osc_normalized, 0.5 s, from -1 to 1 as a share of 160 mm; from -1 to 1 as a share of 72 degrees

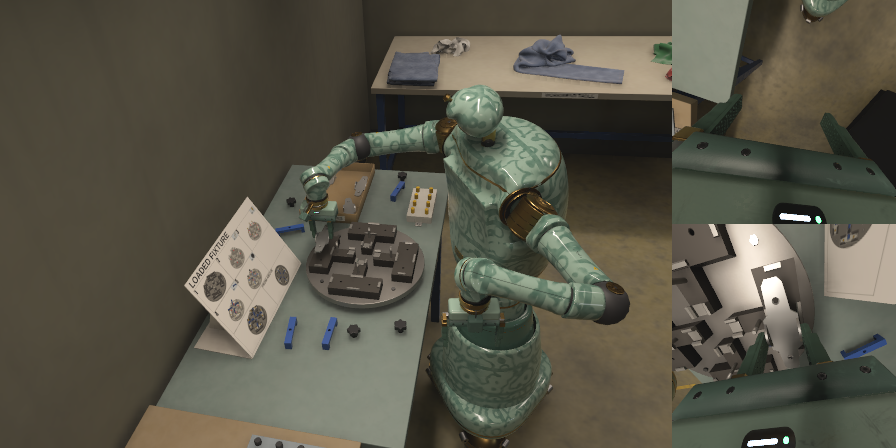R 548 -186 958, -2 -1 -100, 87 -50 -1, 45. L 342 451 1045, 0 0 -100, -94 34 0, 110. Base. Camera 809 1279 2126, -16 -78 -61, -96 27 -9

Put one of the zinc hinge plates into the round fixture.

[0.021, 0.016, -0.044, 0.000, 0.000, 0.000, 0.36, 0.000, 0.000, 0.000, 0.000, 0.000, 0.000, -1.00, 0.000, 0.000, 0.000]
